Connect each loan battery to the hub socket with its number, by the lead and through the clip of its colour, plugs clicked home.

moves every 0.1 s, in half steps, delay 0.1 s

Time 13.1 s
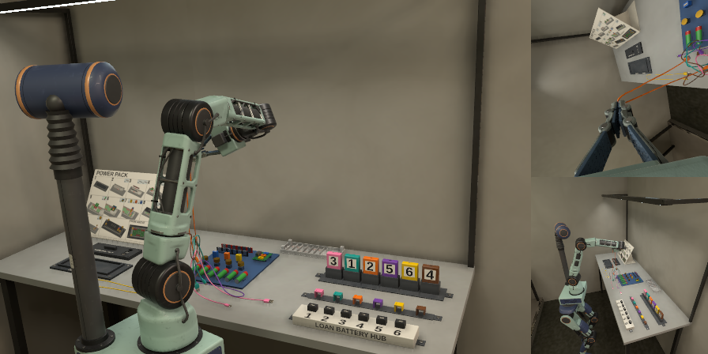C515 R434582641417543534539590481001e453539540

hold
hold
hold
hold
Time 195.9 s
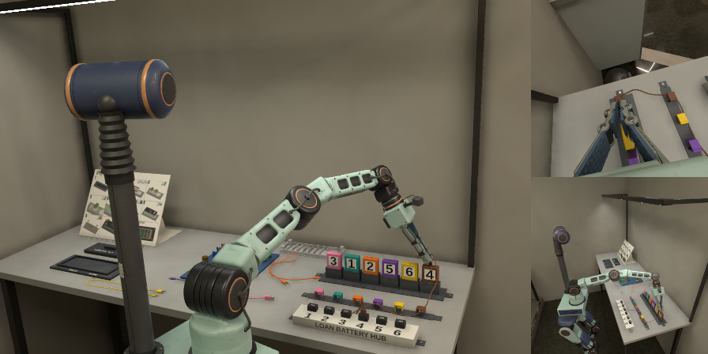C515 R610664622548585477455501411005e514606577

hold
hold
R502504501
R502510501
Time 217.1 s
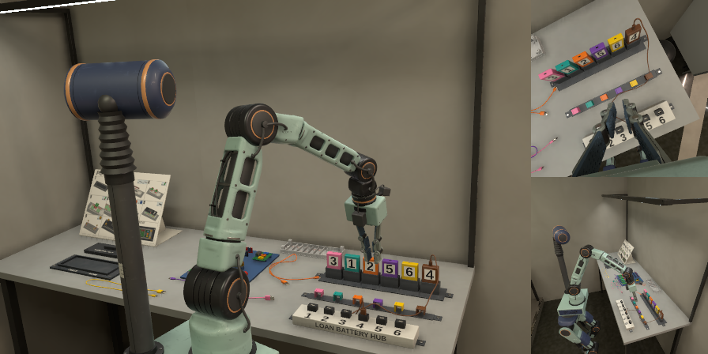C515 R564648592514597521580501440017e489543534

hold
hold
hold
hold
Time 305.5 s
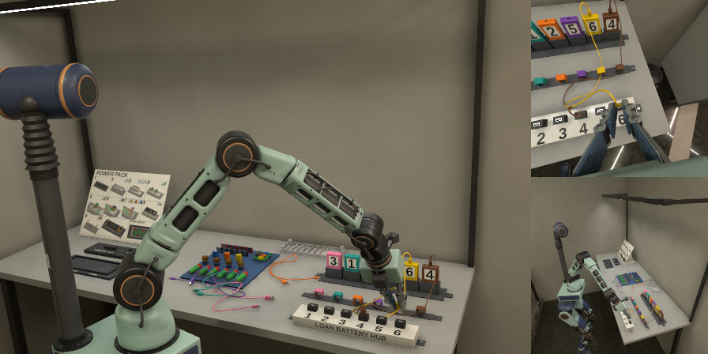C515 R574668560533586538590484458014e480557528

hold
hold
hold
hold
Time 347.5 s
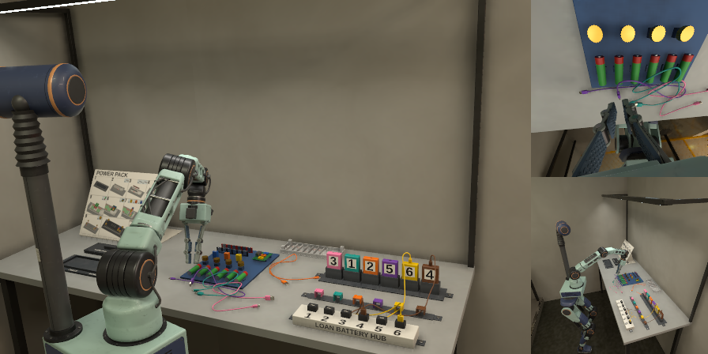C515 R425673663492590458598500480016e430585608

R499534489483504504500
R498548487480506504500
R496546486483506504500
R498538490
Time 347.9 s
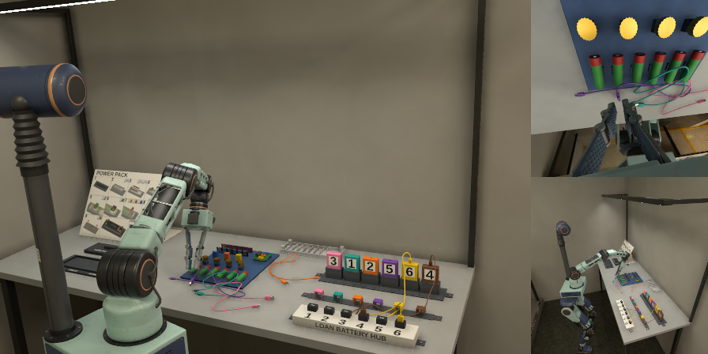C515 R425681660487585448597500476016e431598613

R500528494
R500520497
R501512498500500500500
hold
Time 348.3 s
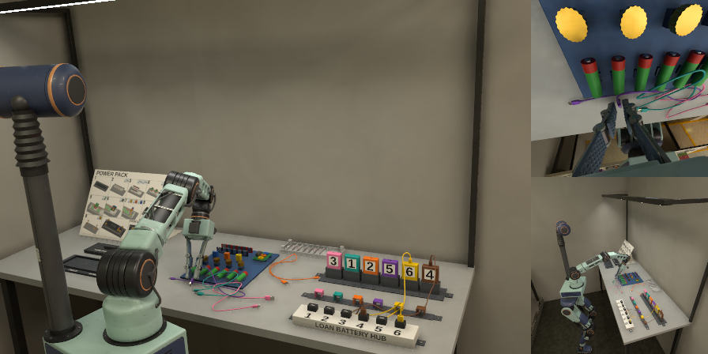C515 R425686659487583446597500476016e431600614

hold
R500500500500500500484
hold
hold
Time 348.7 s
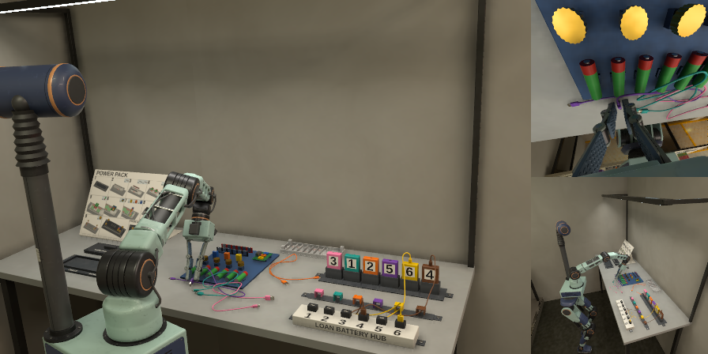C515 R425687659487583446597500476009e431600614

hold
hold
hold
hold
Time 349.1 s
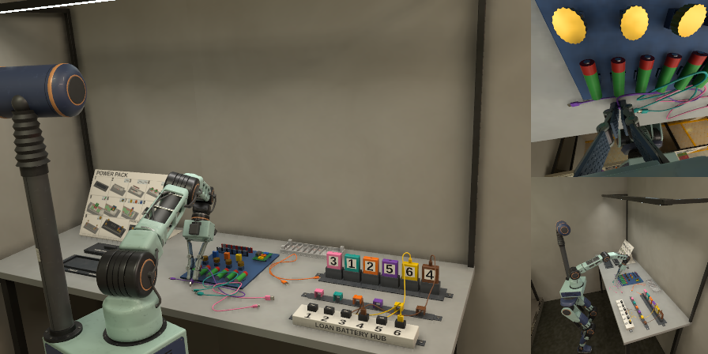C515 R425687659487583446597500476006e431600614

hold
hold
hold
hold
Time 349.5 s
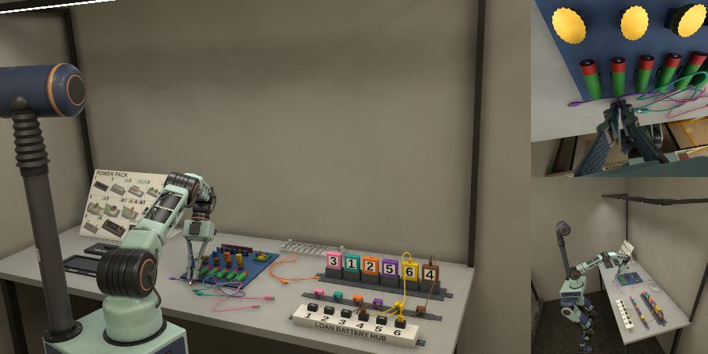C515 R425687659487583446597500476006e431600614

hold
hold
hold
hold
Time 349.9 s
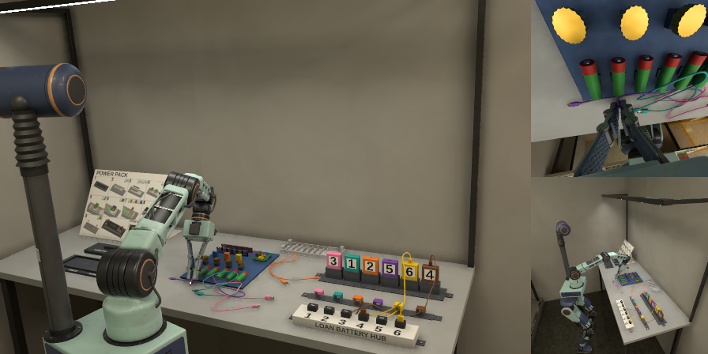C515 R425687659487583446597500476006e431600614

hold
hold
hold
hold
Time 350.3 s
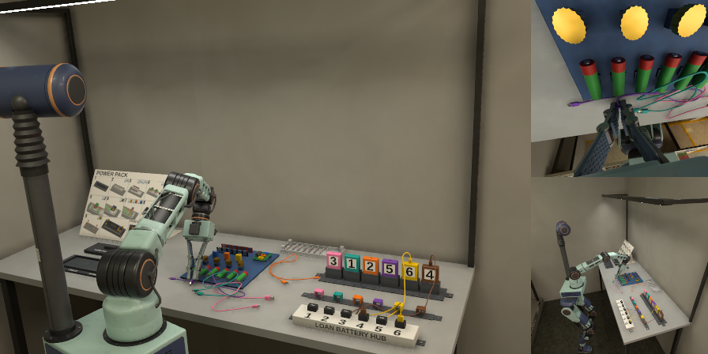C515 R425687659487583446597500476006e431600614

hold
hold
hold
hold
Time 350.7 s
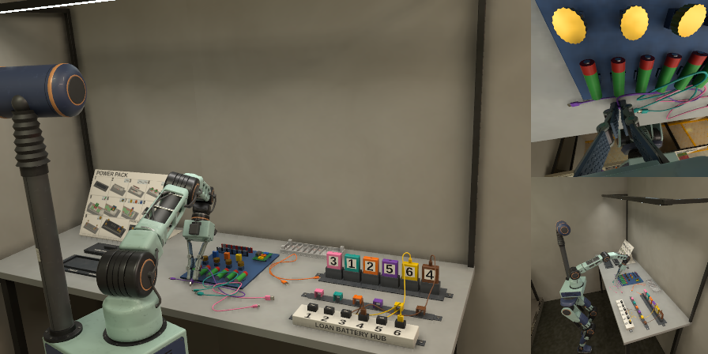C515 R425687659487583446597500476006e431600614

hold
hold
hold
hold
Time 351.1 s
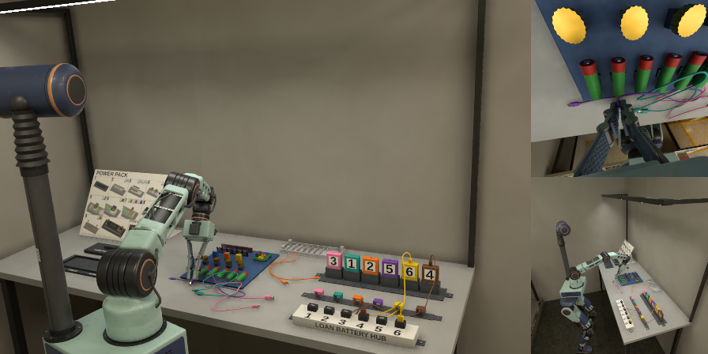C515 R425687659487583446597500476006e431600614

hold
hold
hold
hold
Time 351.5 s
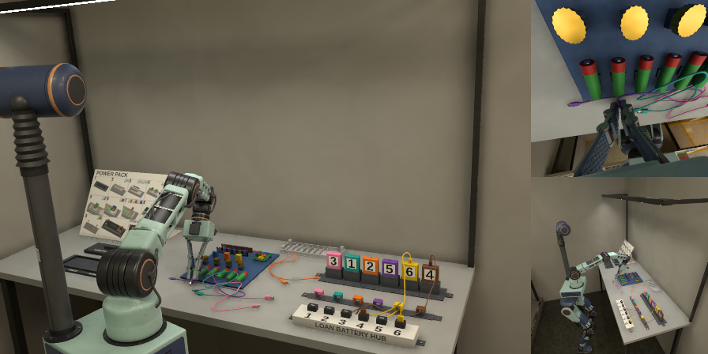C515 R425687659487583446597500476006e431600614

hold
hold
R500492500
R501480498
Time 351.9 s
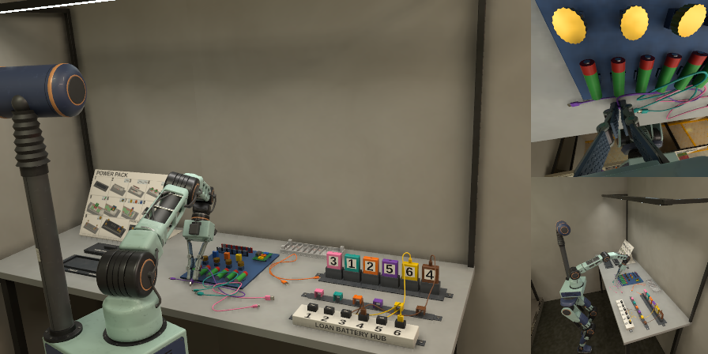C515 R425687659487583446597500476006e431600614

R504460495502502501500
R508440491503504503500
R516418485507508504500
R521398479510512506500
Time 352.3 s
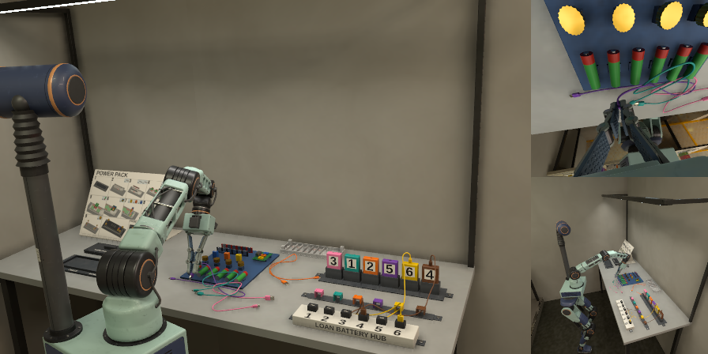C515 R426676658484584448596502474006e434588609

R528384471514514512500
R533376468517516514500
R533372468517522517500
R531374471517526520500
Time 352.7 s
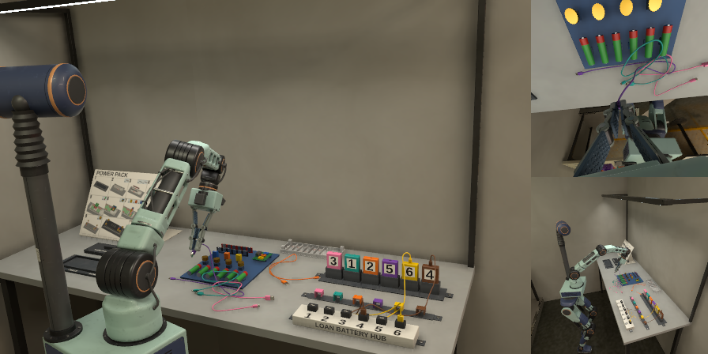C515 R432651651472588462592514463006e441566591

R528380474516532524500
R524382479516538530500
R523378480518544537500
R521374479518550540500
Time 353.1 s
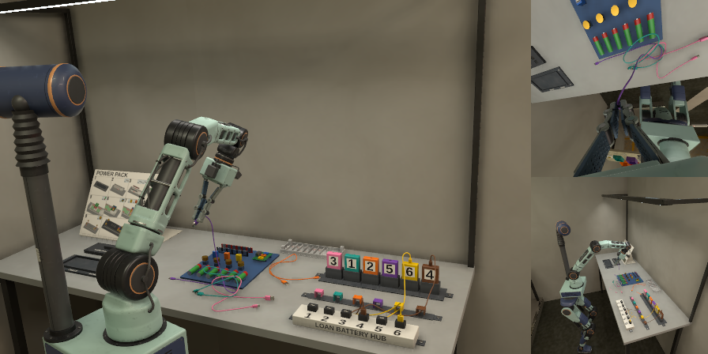C515 R438624646448584485575537445006e446553572

R520372480518552543500
R517372480518552543500
R516380482518546540500
R513384485517540539500
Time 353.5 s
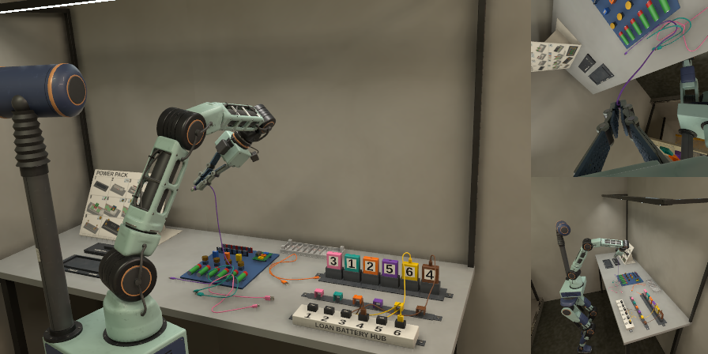C515 R442596641426563521534563430006e443544553

R511380488521534540500
R509378492525526541500
R507374495528520541500
R505374497528516541500
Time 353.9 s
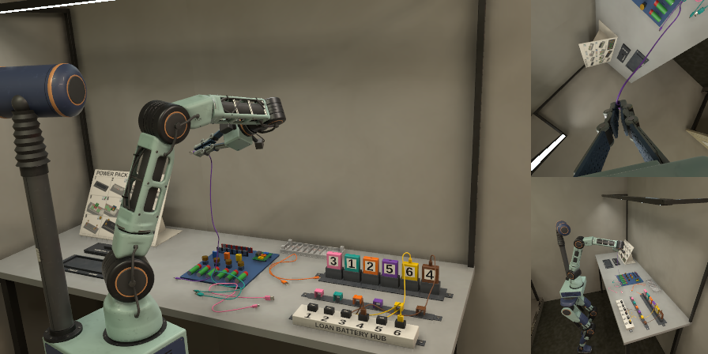C515 R444569638419534549496579439006e437539543

R504376498530514539500
R503376500530514539500
R502388501528514535500
R500404500525512530500
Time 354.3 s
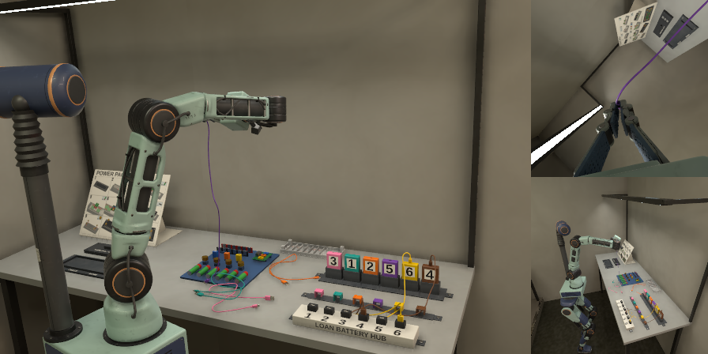C515 R445542638421499561467585459006e432537539

R500430500519508524500
R502456501512504516500
R500478503
hold
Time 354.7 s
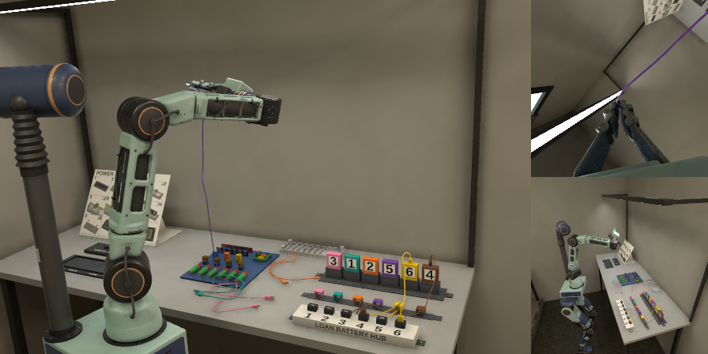C515 R445528638426480565453583471006e429537538

hold
R500502500
hold
hold
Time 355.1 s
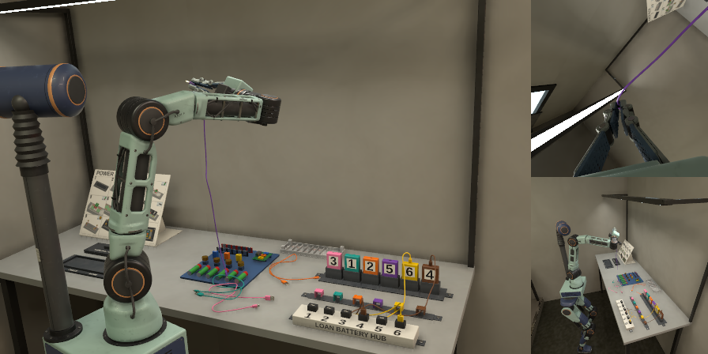C515 R445528638426480564452583471006e429537538

hold
hold
hold
R500500500502500501500
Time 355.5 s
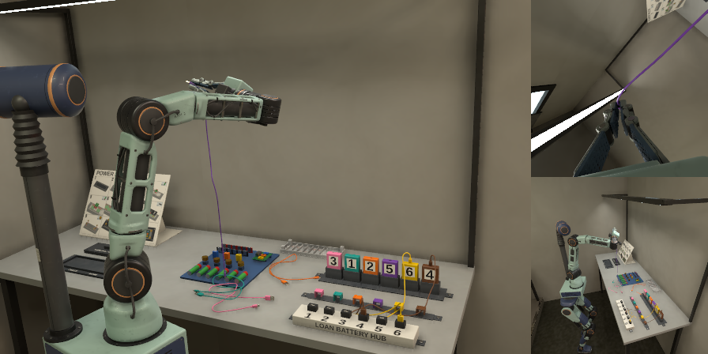C515 R445528638426480564453583471006e429537538

hold
hold
hold
hold
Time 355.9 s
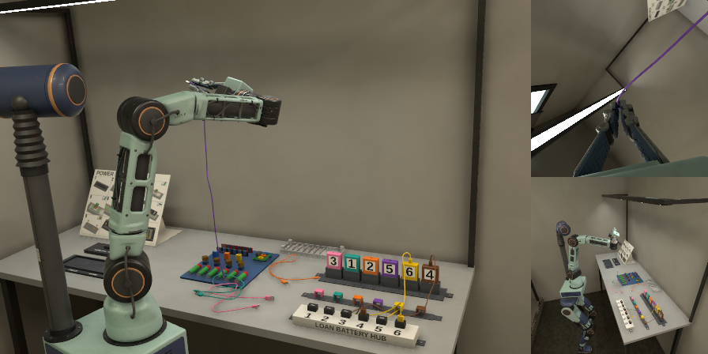C515 R445528638426479564452583472006e429537538

hold
hold
hold
hold
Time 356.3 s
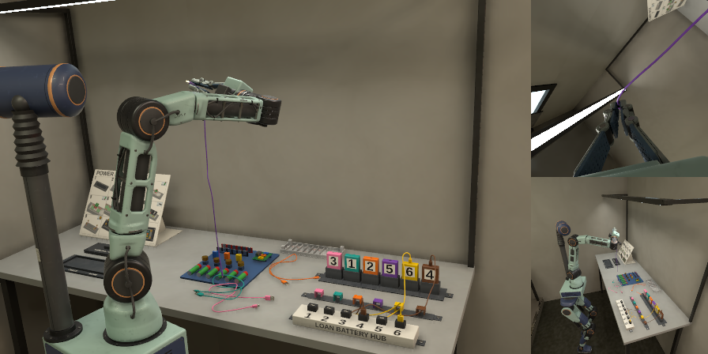C515 R445528638426479564452583472006e429537538

hold
hold
hold
hold
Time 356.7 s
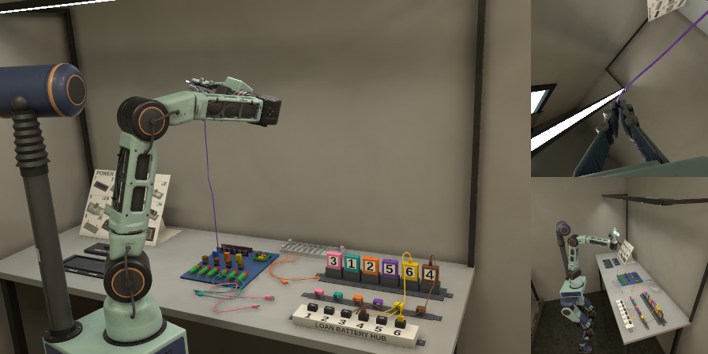C515 R445528638426479564452583472006e429537538

hold
hold
hold
hold
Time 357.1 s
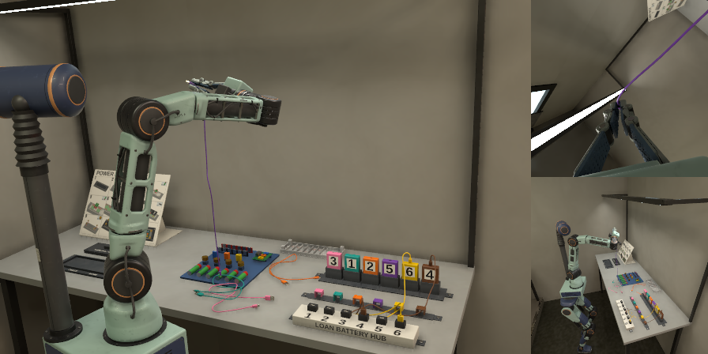C515 R445528638426479564452583472006e429537538

hold
hold
hold
hold
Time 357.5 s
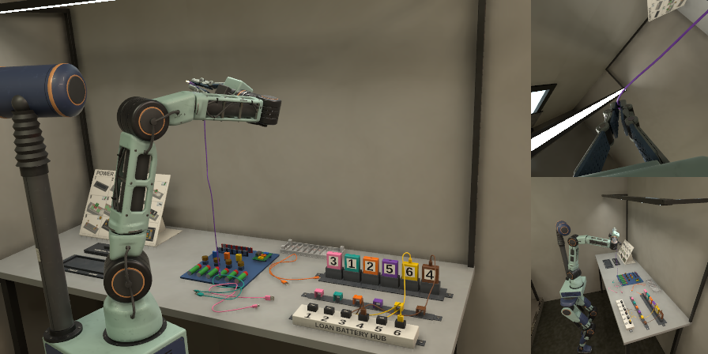C515 R445528638426479564452583472006e429537538

hold
hold
hold
hold
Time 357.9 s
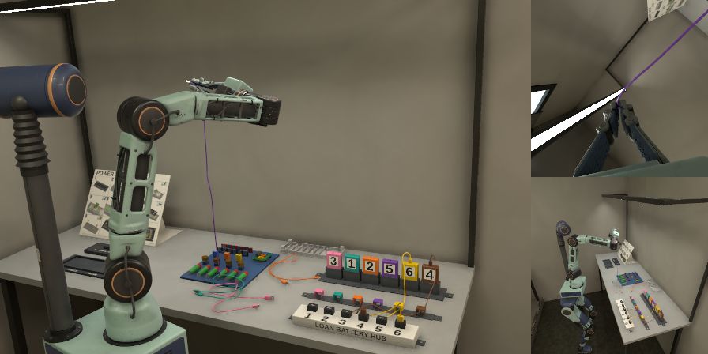C515 R445528638426479564452583472006e429537538

hold
hold
hold
hold
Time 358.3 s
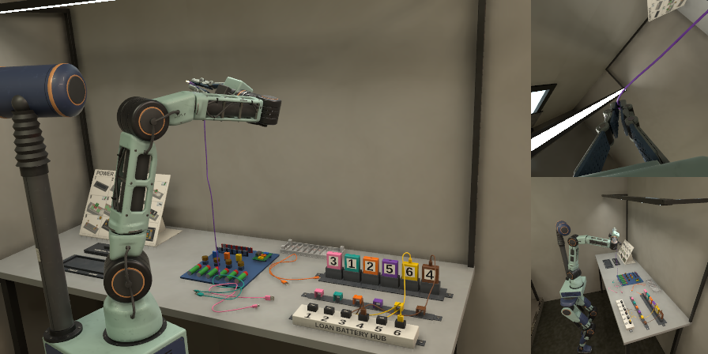C515 R445528638426479564452583472006e429537538

hold
hold
hold
hold
